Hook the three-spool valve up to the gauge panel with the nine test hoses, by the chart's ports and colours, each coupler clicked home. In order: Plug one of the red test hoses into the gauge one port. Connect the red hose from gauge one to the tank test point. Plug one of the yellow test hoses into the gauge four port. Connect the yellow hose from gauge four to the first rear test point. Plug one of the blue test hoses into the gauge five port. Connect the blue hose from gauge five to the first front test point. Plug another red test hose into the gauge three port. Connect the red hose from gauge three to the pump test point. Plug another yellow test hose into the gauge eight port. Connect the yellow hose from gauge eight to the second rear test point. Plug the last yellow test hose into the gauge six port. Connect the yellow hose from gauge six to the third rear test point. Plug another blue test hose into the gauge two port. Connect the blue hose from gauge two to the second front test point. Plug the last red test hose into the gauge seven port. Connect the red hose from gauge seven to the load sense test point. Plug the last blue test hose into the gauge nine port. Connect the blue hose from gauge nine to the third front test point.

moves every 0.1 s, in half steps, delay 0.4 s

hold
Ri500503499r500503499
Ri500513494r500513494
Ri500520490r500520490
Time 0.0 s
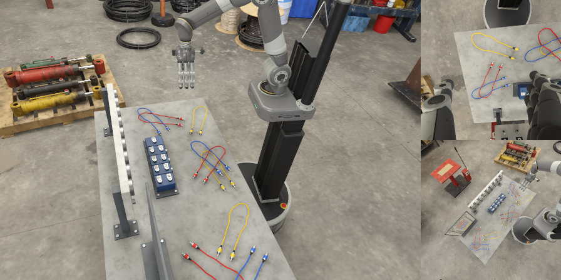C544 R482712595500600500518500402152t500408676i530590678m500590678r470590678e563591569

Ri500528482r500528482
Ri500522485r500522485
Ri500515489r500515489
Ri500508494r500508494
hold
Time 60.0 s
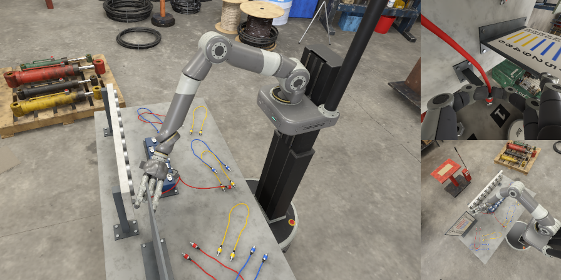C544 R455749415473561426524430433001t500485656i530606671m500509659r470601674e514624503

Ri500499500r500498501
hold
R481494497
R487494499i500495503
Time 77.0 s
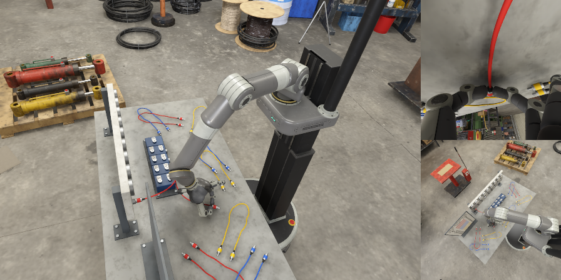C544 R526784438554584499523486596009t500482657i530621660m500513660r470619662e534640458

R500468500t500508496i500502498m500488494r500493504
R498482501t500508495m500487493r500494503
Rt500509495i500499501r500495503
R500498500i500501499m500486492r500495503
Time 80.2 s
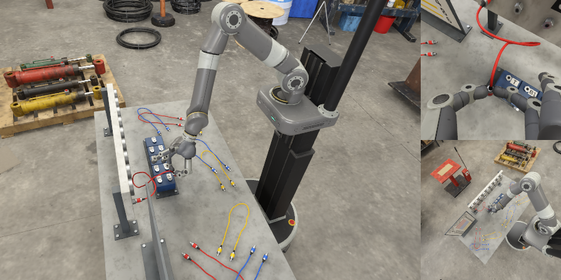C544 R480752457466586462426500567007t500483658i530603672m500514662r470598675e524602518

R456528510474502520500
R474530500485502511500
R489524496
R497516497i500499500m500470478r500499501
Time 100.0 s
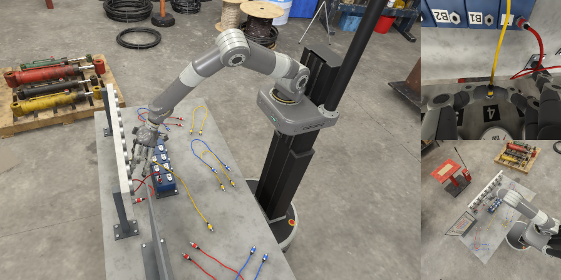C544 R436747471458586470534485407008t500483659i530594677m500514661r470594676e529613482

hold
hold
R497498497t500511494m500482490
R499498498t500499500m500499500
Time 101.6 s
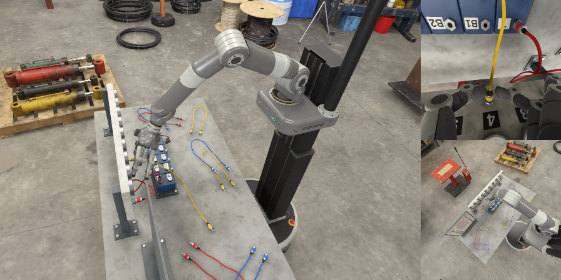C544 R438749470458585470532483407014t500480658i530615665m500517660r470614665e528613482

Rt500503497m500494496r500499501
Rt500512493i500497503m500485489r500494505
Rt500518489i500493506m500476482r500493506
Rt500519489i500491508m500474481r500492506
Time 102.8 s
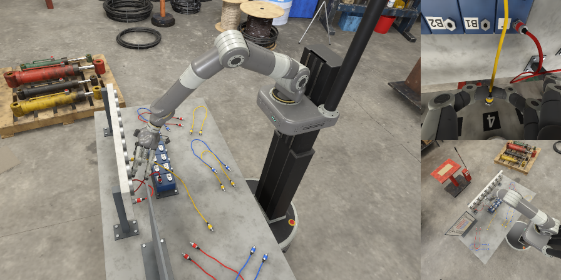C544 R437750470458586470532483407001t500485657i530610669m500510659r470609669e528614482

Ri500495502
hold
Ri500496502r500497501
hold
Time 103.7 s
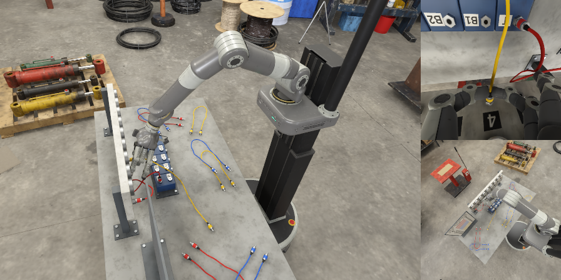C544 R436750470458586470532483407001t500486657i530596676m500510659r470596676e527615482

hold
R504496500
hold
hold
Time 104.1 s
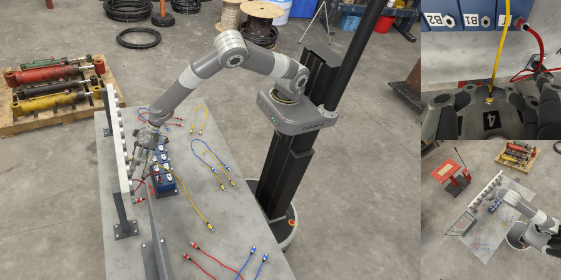C544 R436750470458585470531483407000t500486657i530596676m500509660r470595676e528614482

Rt500517489i500502499m500475481r500502499
Rt500508495i500513492m500488491r500514493
Rt500497499i500522487m500504498r500521487
Rt500493501i500519488m500510500r500525483
Rt500492501i500516489m500511500r500516489
Rt500493501i500510491r500510492
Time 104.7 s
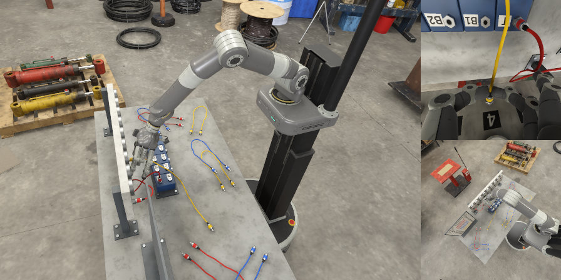C544 R436750470458586470531483407000t500486657i530596676m500509660r470595676e528614482

Rt500497500m500503501r500505496
Ri500503497
R509486505t500501500i500505496
R524462511i500505496m500499500
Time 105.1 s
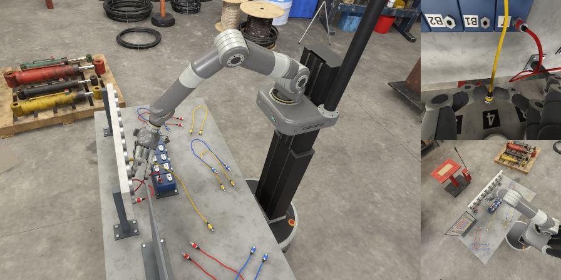C544 R437749470458585470532483407013t500481658i530617663m500517659r470620661e528613482

R551444506500512500500
R581442491500534500500e581426471
R594454476501554502500
R589470468503568501500
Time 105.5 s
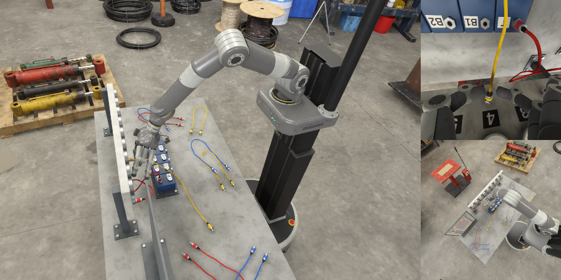C544 R438748470458585470532483407019t500478658i530621660m500520660r470625657e529612482

R576482469504578498500
R566486471502582499500
R563488468502584499500
R561488465504586498500
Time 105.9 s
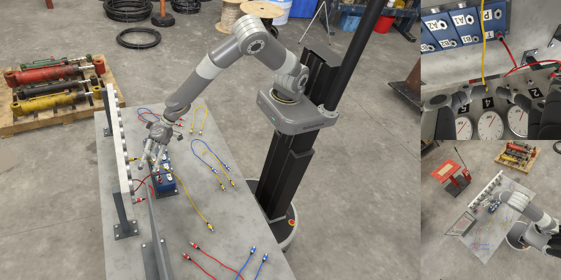C544 R452736469451585480509482402018t500478658i530624658m500519660r470625657e545598477

R560492463504586498500e525520463
R558494462504586498500e514532461
R556496463502586499500e505542461
R555496461502584499500e495548463
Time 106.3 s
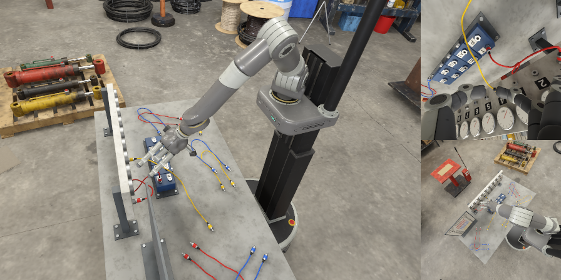C544 R467732463449585511452482414018t500479658i530623658m500519660r470625657e562595465

R554498459504584498500
R552502460503586497500
R550504461501584497500
R549506461501584497500
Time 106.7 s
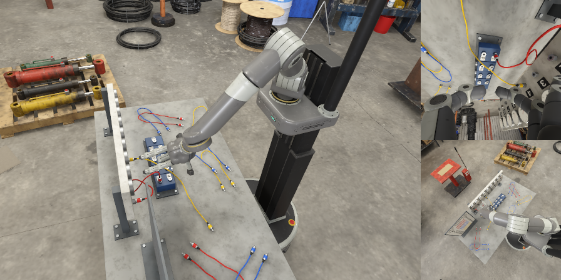C544 R480731456467585541409483461018t500479658i530623658m500519660r470625657e566601457

R549508461501586497500
R547512462499586498500
R545518463499584498500
R545520463498586496500
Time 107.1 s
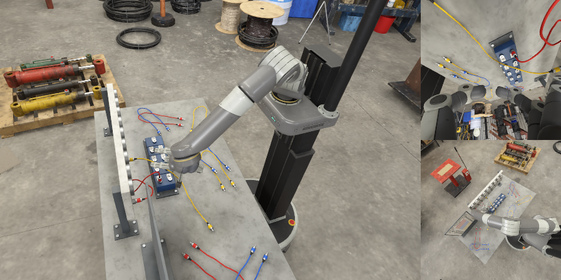C544 R493730448498585553404484523018t500479658i530623658m500519660r470625657e562612451

R543526464498586496500
R539532464499586498500
R535538465499586498500
R533542466497584499500
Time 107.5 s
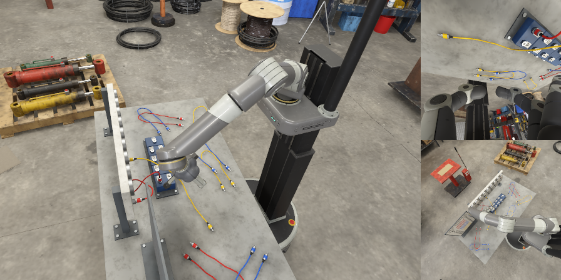C544 R504733439530585544436484575018t500479658i530623658m500519660r470625657e555620450

R530546468497584499500
R528552468497586499500
R525564467498584501500
R523576464498578501500e524522474
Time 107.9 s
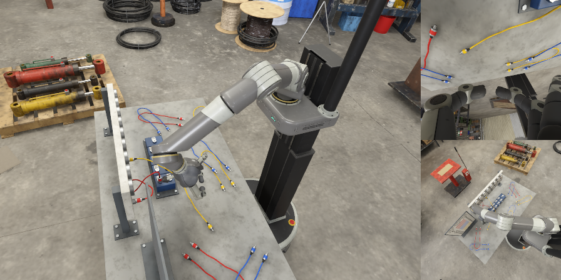C544 R513739430551584516495484599018t500479658i530623658m500519660r470625657e552623451

R522584466498562501500
R517584473499540503500
R510570483499520503500
R503548492
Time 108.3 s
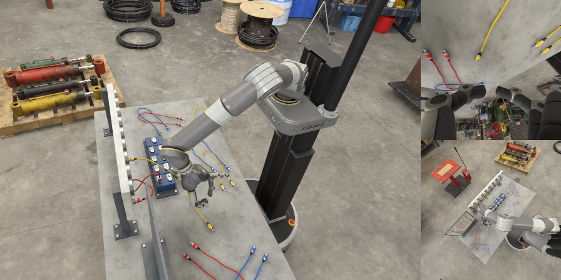C544 R520751422551584482554485583018t500479658i530623658m500519660r470625657e554624449

R500528500
R501514502500502500500
R500506500
R500504500
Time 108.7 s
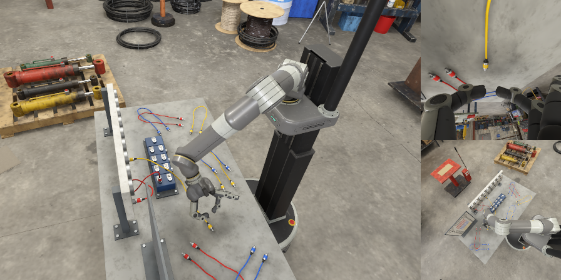C544 R523768415542584466578486561018t500479658i530623658m500519660r470625657e556633444

hold
hold
hold
R501522502
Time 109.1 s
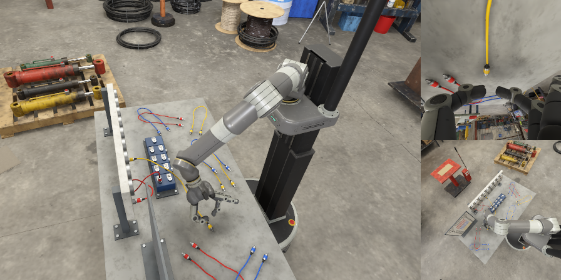C544 R523772415542584465578486560018t500479658i530623658m500519660r470625657e555636444

R499544503501502502500
R499554503
R499554503498504501500
R499546503
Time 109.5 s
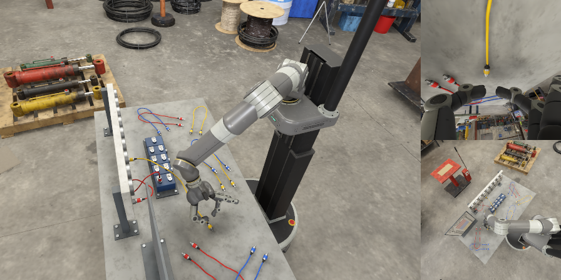C544 R523773415542584465578486560018t500479658i530623658m500519660r470625657e555636444

R499532503
R500516500501500502500
hold
hold
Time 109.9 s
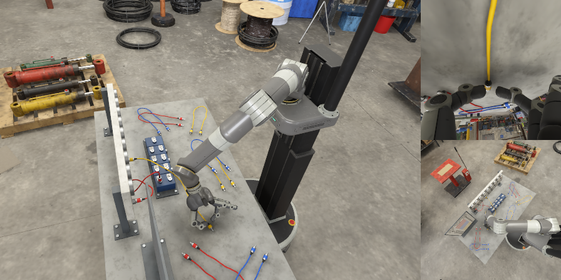C544 R523785416541584464580486559018t500479658i530623658m500519660r470625657e552645443

Rt500502501m500496500
Rt500503501m500495500
Rm500495500
Rt500503501m500495500
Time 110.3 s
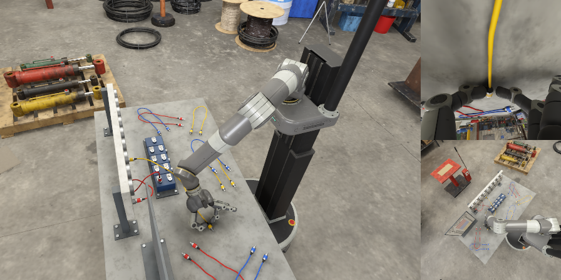C544 R523787416540584464580487559016t500480657i530623658m500519660r470625657e552648443

Rt500499501m500495500
Rt500504498i500499500m500490494r500498502
Rt500511493i500496503m500480486r500495505
Rt500517489i500493506m500473479r500492507
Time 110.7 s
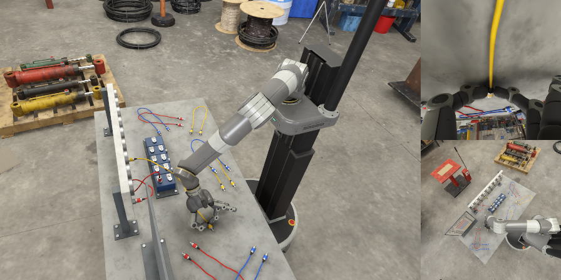C544 R523787416540584464580487559010t500482657i530623658m500515660r470625657e552648443

Ri500493505m500473480r500492507
R501496502t500519489i500494505m500471480r500492506
R503488501i500493505r500491506
R502478499i500492505r500493505e509488496
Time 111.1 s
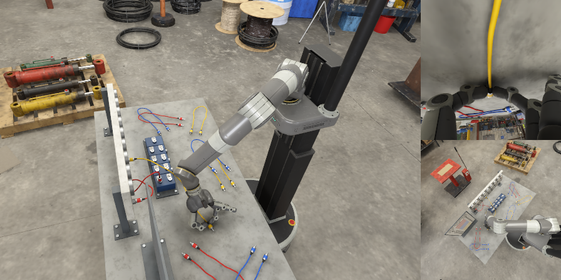C544 R523787416540584464580487559008t500482657i530618663m500514660r470622659e552648443

R500470500t500516490i500493505m500475483r500492505
R501456502t500513492i500492505m500480487r500492505
R500444500t500509494i500492505m500485491r500492505
R500440500t500510494i500498501m500484491r500493504
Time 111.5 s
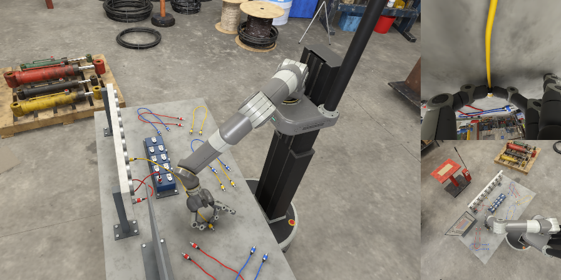C544 R523785416540584464580487559008t500482658i530611668m500513660r470611668e552647443

R500444500i500500499
R500458500t500509495i500501499m500486492r500498501
R500474500i500499500r500499500
R500488500i500496502r500499500
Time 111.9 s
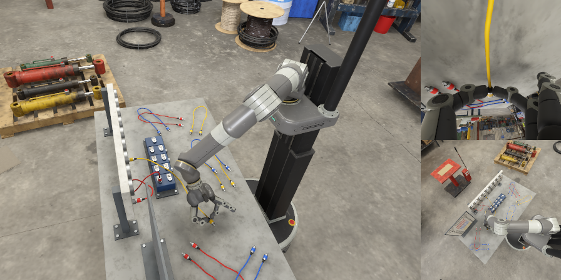C544 R523775416540584464580487559008t500482658i530602674m500513661r470603673e555639443

R500496500t500509494
Ri500496502r500497501
hold
R498496501i500497501r500497501
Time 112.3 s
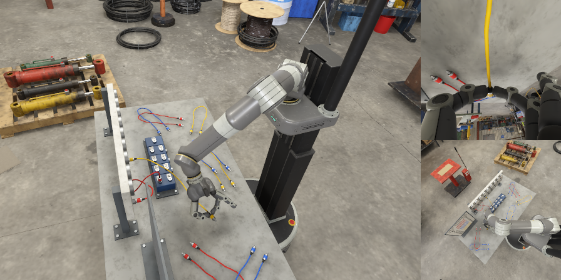C544 R523767416540584464580487559008t500482658i530602673m500513661r470599675e557632444

R492470508
R484442518500496500500
R469422533498476501500t500510494i500498500m500485491r500499500
R453416547498452501500
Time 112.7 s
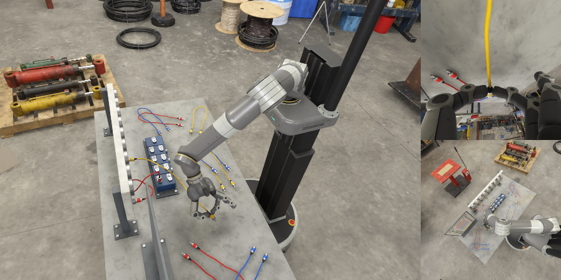C544 R523767416540584464580487559008t500482658i530598675m500513661r470596676e557631444

R445424550499434503500t500512493m500482489
R447438549497422503500t500514491m500479487
R448450551496416502500t500516490m500476485e460510524
R445460554496416502500t500517488m500474482
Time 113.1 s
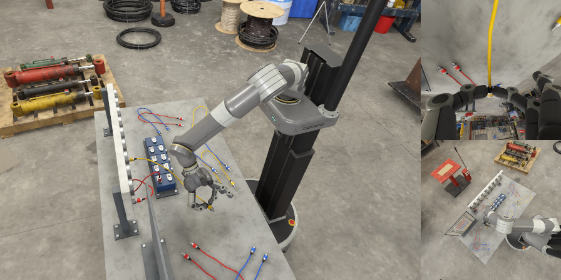C544 R518753421543584469572488568008t500482658i530595676m500513661r470595676e556624448

R445470554496418506500t500519487m500471479
R448476555494420516500
R455482552490428528500t500520487m500470479e535456500
R463488546485436541500e573442483
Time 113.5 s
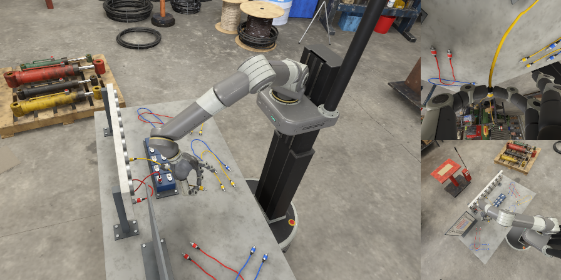C544 R507740433552585495522492597008t500482658i530594676m500513661r470594676e548621455

R467492545477440547500e593440477
R469492544471444548500e587440489
R467494545470450541500e549436522
R469498544469456535500e501428563
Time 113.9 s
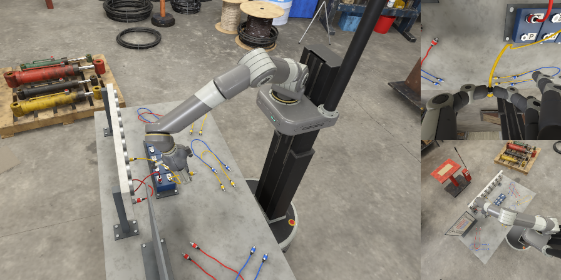C544 R495736445534593515468497595008t500483658i530594676m500513661r470594676e548616457

R472500541470460531500
R476498535472468525500
R481498526476474519500e457464582
R482500523479476516500e457478571
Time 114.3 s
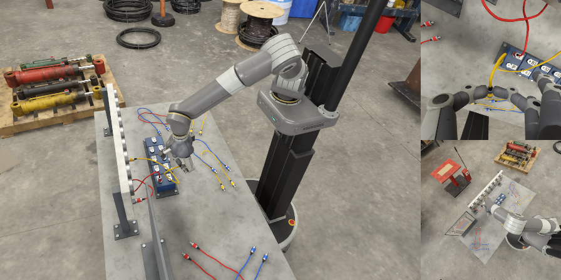C544 R488735454499600500433500574008t500483659i530594676m500513661r470594676e563603457

R484502522478476514500e450484581
R481502526475478513500e445490589
R478500529472480512500e444500587
R478500529470482511500e445508579
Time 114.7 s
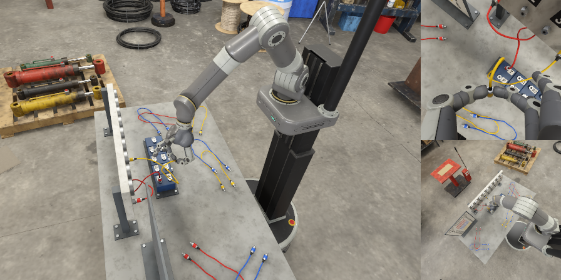C544 R483735460486596478417501556008t500483659i530594676m500514661r470594676e555591476

R479502527470482511500e448518571
R477504527468484512500e445528565
R470508537460488513500e433546571
R462510543452490514500
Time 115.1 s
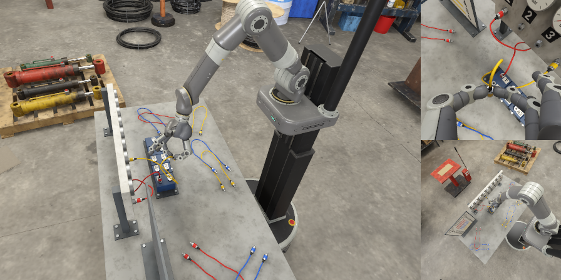C544 R478735465482589458409501542008t500483659i530594676m500514661r470594676e544589493

R453524547452494514500
R442550543457498512500
R441570530467500510500
R454580509
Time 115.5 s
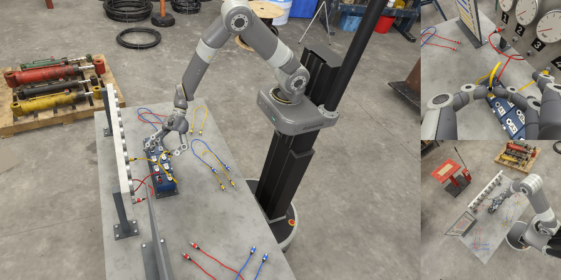C544 R473736472480573435405502531008t500483659i530594676m500514661r470594676e532595508

R472574495494502502500
R484552489
R491530495
R495514498i500500501m500471480
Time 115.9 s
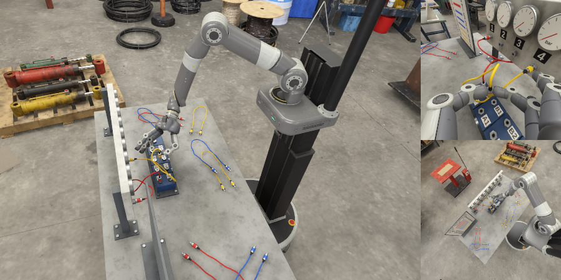C544 R461747479477552418404502528008t500483658i530594676m500514661r470594676e515616526

R499508498t500517488i500497502m500475484r500497502
Rt500513491i500494503m500480488r500494503
Rt500510493i500495502m500485491r500495502
Ri500499500r500499500
